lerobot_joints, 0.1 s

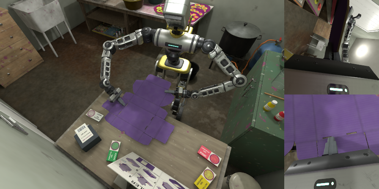R joints 77 55 -100 76 -49 53 -82, 506 -239 36, 10 64 -76, 99 -15 1, 0. L joints 41 60 -91 117 11 23 -46, 300 34 68, 16 -98 -9, 24 -5 97, 2. Torso joints 434. Base. Camera 994 172 969, -54 -27 -80, -39 92 -5
{"right_j1.pos": 77.0, "right_j2.pos": 55.0, "right_j3.pos": -100.2, "right_j4.pos": 76.1, "right_j5.pos": -48.8, "right_j6.pos": 53.4, "right_j7.pos": -81.8, "right_grip.pos": 0, "left_j1.pos": 40.9, "left_j2.pos": 59.8, "left_j3.pos": -91.1, "left_j4.pos": 117.0, "left_j5.pos": 10.6, "left_j6.pos": 23.0, "left_j7.pos": -45.9, "left_grip.pos": 2, "t1.pos": 434.4, "forward.pos": 0.0, "left.pos": 0.0, "turn_left.pos": 0.0}

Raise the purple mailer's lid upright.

{"right_j1.pos": 76.6, "right_j2.pos": 54.6, "right_j3.pos": -100.5, "right_j4.pos": 75.6, "right_j5.pos": -49.0, "right_j6.pos": 53.3, "right_j7.pos": -81.9, "right_grip.pos": 0, "left_j1.pos": 57.9, "left_j2.pos": 61.5, "left_j3.pos": -100.2, "left_j4.pos": 122.2, "left_j5.pos": 10.9, "left_j6.pos": 18.3, "left_j7.pos": -25.3, "left_grip.pos": 0, "t1.pos": 434.1, "forward.pos": 0.0, "left.pos": 0.0, "turn_left.pos": 0.0}
